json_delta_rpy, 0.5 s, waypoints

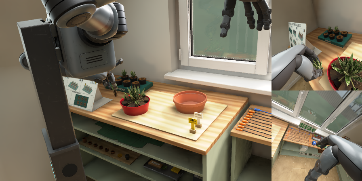R 382 -450 1361, 0 0 -100, 100 0 0, 96, tips 17 -13 122, 29 106 123, 6 107 125, -18 107 121. L 253 311 975, 33 2 -95, 6 -100 0, 16, tips 17 -31 123, 25 -65 124, 6 -61 125, -14 -43 56. Base. Camera -189 -998 1520, 37 84 -39, 89 -44 -10

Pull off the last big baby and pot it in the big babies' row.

{"right": {"position": {"x": 0.1, "y": 1.2, "z": 0.3}, "rotation": {"roll": -0.1, "pitch": 0.1, "yaw": -0.3}, "thumb": {"thumb_x": 0.0, "thumb_y": 0.1, "thumb_z": 0.0}, "index": {"index_x": 0.0, "index_y": -0.1, "index_z": 0.0}, "middle": {"middle_x": 0.0, "middle_y": -0.1, "middle_z": 0.0}, "ring": {"ring_x": 0.0, "ring_y": -0.1, "ring_z": 0.0}}, "left": {"position": {"x": 28.5, "y": 78.3, "z": 4.3}, "rotation": {"roll": -0.2, "pitch": 0.3, "yaw": -0.7}, "grip": 0.01, "thumb": {"thumb_x": -2.1, "thumb_y": -7.1, "thumb_z": -2.1}, "index": {"index_x": 0.0, "index_y": 0.9, "index_z": -0.4}, "middle": {"middle_x": 0.0, "middle_y": 8.3, "middle_z": -3.2}, "ring": {"ring_x": 0.1, "ring_y": 0.0, "ring_z": -0.1}}, "base": {"forward": 0.0, "left": 0.1, "turn_left": 0.0}}
